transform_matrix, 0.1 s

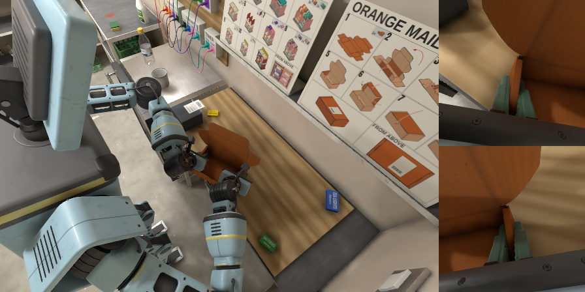R 501 -224 931, 70 25 -67, 35 -94 1, 9. L 433 -41 921, 69 27 -68, 36 -93 -1, 9. Base. Camera 194 -477 1713, 34 45 -83, 79 -61 -1
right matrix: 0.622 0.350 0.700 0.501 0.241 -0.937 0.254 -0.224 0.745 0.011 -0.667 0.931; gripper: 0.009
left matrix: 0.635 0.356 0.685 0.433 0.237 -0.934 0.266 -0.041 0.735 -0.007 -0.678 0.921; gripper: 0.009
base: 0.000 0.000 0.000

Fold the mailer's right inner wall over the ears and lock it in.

right matrix: 0.626 0.346 0.699 0.502 0.236 -0.938 0.253 -0.225 0.743 0.006 -0.669 0.923; gripper: 0.007
left matrix: 0.620 0.365 0.695 0.434 0.239 -0.931 0.276 -0.041 0.747 -0.005 -0.665 0.918; gripper: 0.004
